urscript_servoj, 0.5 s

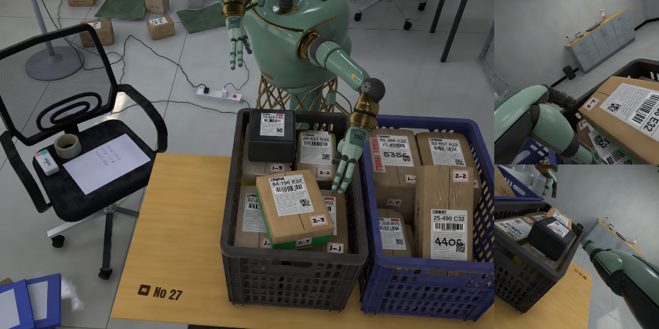R joints 141 22 87 113 105 51 -116, 301 80 369, 1 25 -97, 75 64 18, 23, tips 47 87 62, 22 118 85, 3 129 86. L joints 133 24 -80 54 -97 63 142, 422 542 352, 31 -11 -95, -72 -67 -16, 81, tips 13 10 103, 18 -89 104, 3 -90 105. Torso joints 655. Camera 1054 954 1160, -45 -51 -73, -75 66 0
servoj([2.4628, 0.3865, 1.5199, 1.9757, 1.8275, 0.8899, -2.0230]) # right
rq_move(181) # right
set_thumb([0.047, 0.087, 0.062]) # right
set_index([0.022, 0.118, 0.085]) # right
set_middle([0.003, 0.129, 0.086]) # right
servoj([2.3290, 0.4262, -1.3974, 0.9364, -1.7000, 1.1019, 2.4838]) # left
rq_move(0) # left
set_thumb([0.013, 0.010, 0.103]) # left
set_index([0.018, -0.089, 0.104]) # left
set_middle([0.003, -0.090, 0.105]) # left
set_torso([0.655])

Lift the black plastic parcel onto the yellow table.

servoj([2.3658, 0.3984, 1.5158, 2.0813, 1.6843, 0.7270, -2.1510]) # right
rq_move(183) # right
set_thumb([0.047, 0.088, 0.062]) # right
set_index([0.023, 0.121, 0.081]) # right
servoj([2.1726, 0.3035, -1.4009, 1.0688, -1.6170, 0.8058, 2.7076]) # left
